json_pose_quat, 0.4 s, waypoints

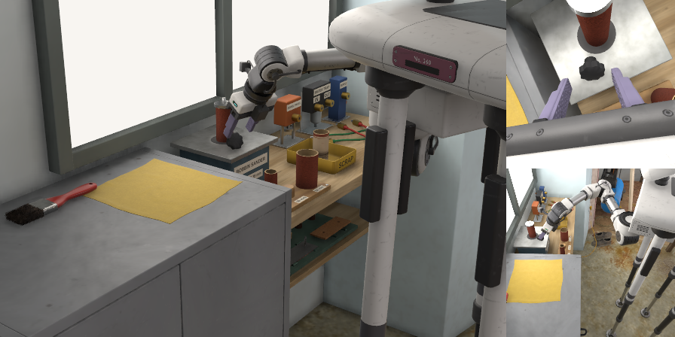R 721 81 183, 53 5 -84, 11 -99 1, 59. Base. Camera -844 1050 815, 78 -50 -37, -54 -84 0
{"arm": {"position": [0.721, 0.081, 0.183], "rotation": [0.011, -0.959, -0.057, -0.278], "gripper": 0.059}, "base": [0.000, 0.000, 0.000]}

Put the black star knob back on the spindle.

{"arm": {"position": [0.742, 0.082, 0.143], "rotation": [0.011, -0.959, -0.056, -0.278]}}
